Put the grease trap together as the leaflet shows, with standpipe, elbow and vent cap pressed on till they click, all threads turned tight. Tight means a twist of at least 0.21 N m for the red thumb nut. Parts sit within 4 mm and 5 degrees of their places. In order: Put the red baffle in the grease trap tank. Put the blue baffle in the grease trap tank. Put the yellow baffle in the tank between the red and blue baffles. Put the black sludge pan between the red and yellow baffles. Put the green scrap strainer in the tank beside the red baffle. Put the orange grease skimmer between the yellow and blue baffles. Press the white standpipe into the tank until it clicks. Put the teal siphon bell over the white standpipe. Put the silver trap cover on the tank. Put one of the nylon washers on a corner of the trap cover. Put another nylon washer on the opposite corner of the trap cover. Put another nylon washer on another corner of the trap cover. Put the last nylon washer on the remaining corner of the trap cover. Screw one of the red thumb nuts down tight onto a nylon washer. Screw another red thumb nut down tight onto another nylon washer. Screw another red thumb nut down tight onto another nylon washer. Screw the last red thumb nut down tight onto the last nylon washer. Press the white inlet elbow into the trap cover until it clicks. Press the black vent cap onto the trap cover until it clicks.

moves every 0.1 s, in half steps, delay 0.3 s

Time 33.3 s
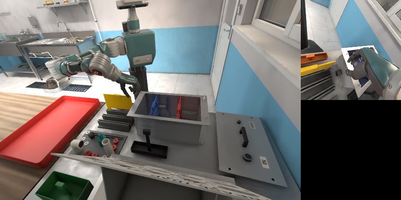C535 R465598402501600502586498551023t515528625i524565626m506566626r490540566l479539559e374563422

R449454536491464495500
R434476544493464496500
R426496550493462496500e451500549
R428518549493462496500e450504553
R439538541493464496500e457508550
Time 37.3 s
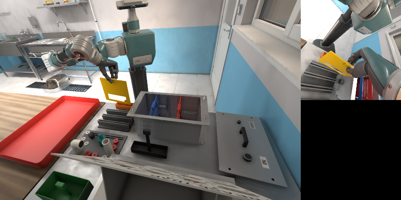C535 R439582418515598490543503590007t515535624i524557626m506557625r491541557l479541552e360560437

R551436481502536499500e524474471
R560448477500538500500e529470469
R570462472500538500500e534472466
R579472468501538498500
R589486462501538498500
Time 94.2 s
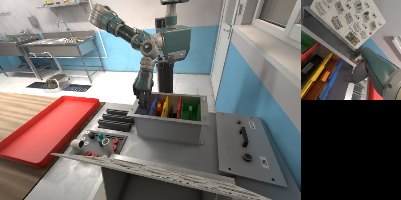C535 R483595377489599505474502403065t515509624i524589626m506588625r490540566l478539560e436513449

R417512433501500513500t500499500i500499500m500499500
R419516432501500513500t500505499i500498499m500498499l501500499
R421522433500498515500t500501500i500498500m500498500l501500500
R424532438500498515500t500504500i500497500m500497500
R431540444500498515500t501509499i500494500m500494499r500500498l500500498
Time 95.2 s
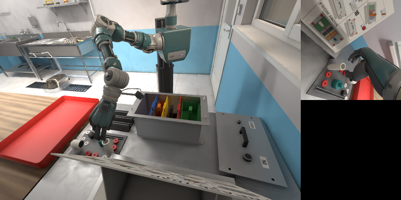C535 R442607344468594509475501403037t515522624i524573625m506574625r490540565l479539559e439524437

R501506504499500502500
hold
hold
hold
hold
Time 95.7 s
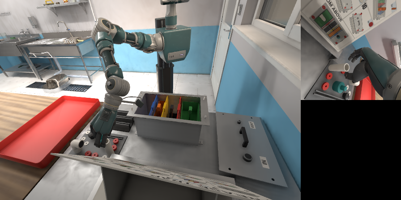C535 R441613344466594509475500403043t515518624i524575625m506576625r490540566l479539560e440528434

R496508505
R490518506t500503500i500497500m500498500
R490526506t500505500i500495500m500495500
R496526505499500498500
R501516504t500504500i500495500m500495500
Rt500503500i500495500m500495500
Rt500503500i500495500m500495500
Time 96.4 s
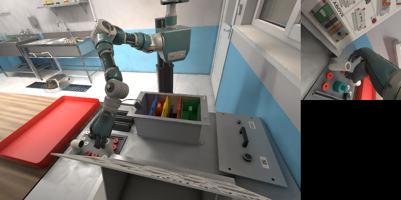C535 R440617344466594509475500403037t515521624i524572625m506573625r490540566l479539560e440529433

Rt500503500i500495500m500495500
Rt500499500i500500499m500495500
Rt500501500i500499500m500499500
Rt501509498i499496499m500498499r500500499l500500499
Rt501517496i499492498m500495497r500500497l500500497
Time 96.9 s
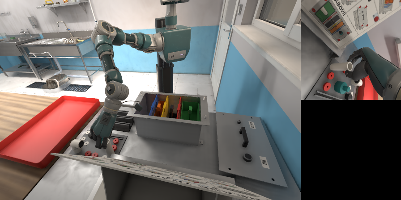C535 R440619344467594508475500403028t515524624i524566626m506566625r490540566l479539560e439530433

R501496502t501515496i499493498
R501482502t501514497i499492498m500494498r500500497l501500497
R501466502r500500497l501501497
R503454505
R503444505r499500497l500500498
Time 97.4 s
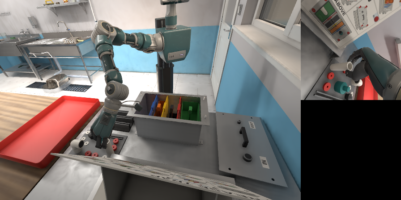C535 R440619344467594508475500403025t515526624i524566625m506565625r491540564l479539557e439530433

R506424508r499500497l500500498
R509404513
R517394521t501515496i499491497m499493497r500501497l500501498
R524394532t501517495i499490497m499492497l500501498
R534400541501500498500t502519495i499489497m499491497
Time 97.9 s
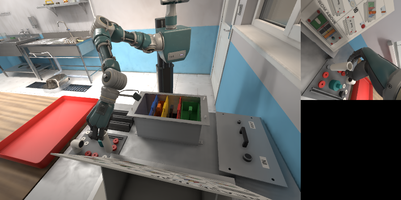C535 R440604345467594508475500403025t515526624i524566625m507565625r490540559l479540554e438525437

R543408549r500501499l500501499
R550420559m500492497l500501499
R556430567500500500500r500501499e498462543
R562442575
R568452579501500498500
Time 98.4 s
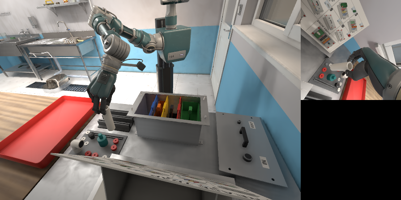C535 R448579354469595508476500403025t515526624i524566625m506565625r490541557l478541551e435515447

R571464582
R571472582501500498500
R572482584
R572494584501500498500
R568516579e497500503
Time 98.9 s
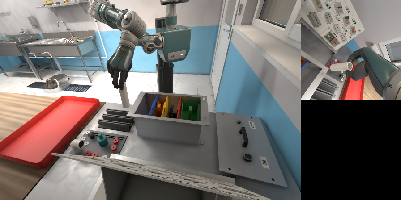C535 R465566373469595507476499403025t515526624i525566625m506565625r490542556l478542551e435506458

R558536568501500496500e495512488
R540554544e499512481
R522558525
R509550511t501516496i498491498m500494498r499501499
R505536505t501513497i498492498m500495498
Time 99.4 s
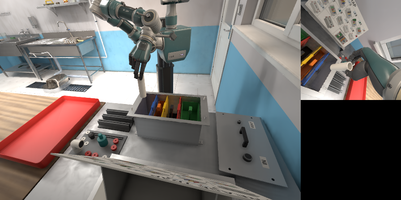C535 R481569392471595506476499403025t515526624i525565625m506565625r490542556l478542551e436503462

R503518503
Rr500501500
hold
R501498502
R499502502
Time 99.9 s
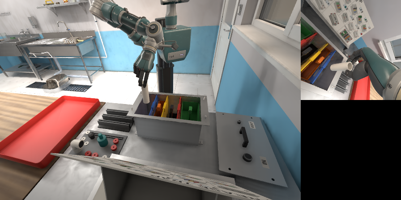C535 R483579394471596507476500403025t515526624i524566625m506565625r489543556l478542551e437504458

R498520501
R496542501
R498566501
R499584502
R501596502
R501596502
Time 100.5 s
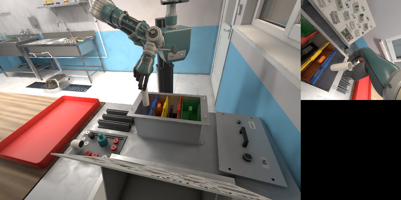C535 R482585394471595507476500403025t515526624i524566625m506565625r490543556l478542551e437505456

R501584504t501516496i499491497m500494498
R501568504t501518495i499490497m500493497
R501548502t502520495i498489497m500492497
R503532503t501513497i499492498m500495498
R503524503
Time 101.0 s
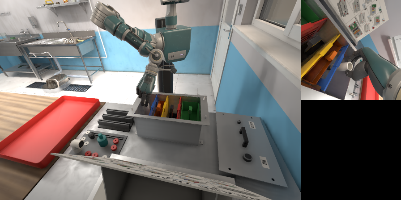C535 R482608394471595507476500403025t515526624i524566625m506565625r490543556l478542551e440512445

R501522502i499492498
R501524502
R501524502
R501514502
R501504502
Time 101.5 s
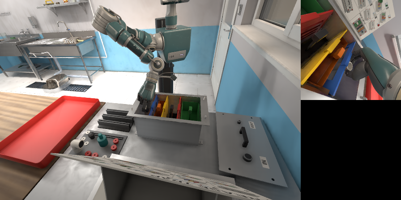C535 R482617394471595506476499403025t515526624i524566625m506565625r490543556l478542551e442516439

Rt502514496i499491497m500494498
Rt502513497i499492498
Rt502517495i498490497m500493497
R499506502t503527491i497485496m499489496r500500501
R499510502t504533488i497482494m499486494
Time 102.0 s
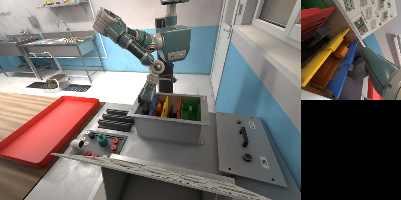C535 R482619394471595506476499403025t515525624i524565625m506565625r490543556l478542551e443518437

R499514502
R499520504t506536485i498480492m500484493r500500499
R499524504t507540482i498478492m500483493
R496526505t507541481m499481492
R496526505
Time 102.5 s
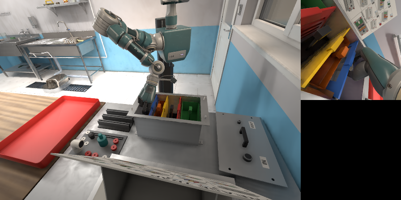C535 R482620393471595506476498403023t513526624i523565625m506564624r490543557l478542551e443519437

R496526507504500499500i495479492
hold
hold
R496524507
R495528509
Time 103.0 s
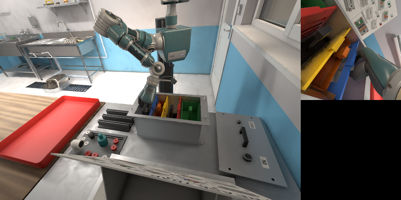C535 R482621393471596505476498403021t510528623i525565625m504563624r490543556l478542551e444519436

R495530509
R493532509
R496534505
hold
hold
R496522505t508532488i498485495m501487494
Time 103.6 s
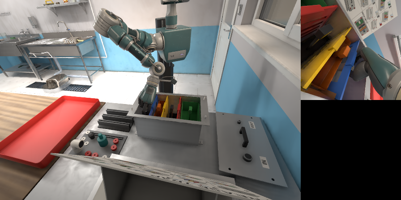C535 R482621393470595505477498403021t509527623i523563625m504562624r490543556l478542551e444520435

R496512505t503512498i499495499m501495499
R498506506t500499500i500501500m500501500
R500500506t500499500i500501500
R501496504t500499500i500502500m500502500
R501490504t500499500i500502500m500502500
